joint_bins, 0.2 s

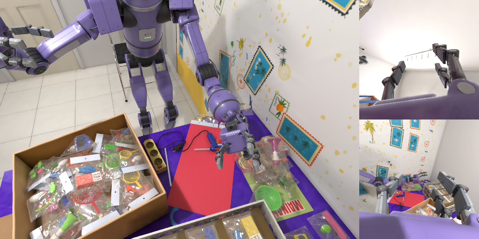R joints 38 70 42 94 -48 79 -36, 531 -364 1312, 47 88 -7, 88 -47 -5, 88. L joints 73 17 6 49 -40 36 30, 899 71 1075, 74 -52 43, 32 83 45, 79. Torso joints 420. Camera 1124 -165 1568, -63 21 -75, 32 95 -1

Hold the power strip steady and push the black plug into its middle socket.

127 128 129 130 127 126 129 95 113 132 117 146 122 141 123 147 128
